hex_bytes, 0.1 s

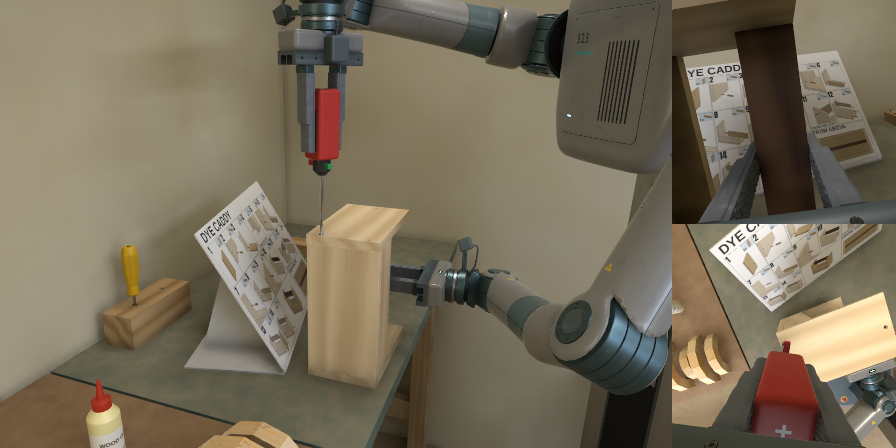R -23 117 801, -1 100 -1, 77 1 64, 42. L 62 403 958, -94 0 34, 34 0 94, 50. Base. Camera 538, 0 30 95, 100 0 0

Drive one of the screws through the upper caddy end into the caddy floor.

801800807800800800C0F800800800800800800B10800800800
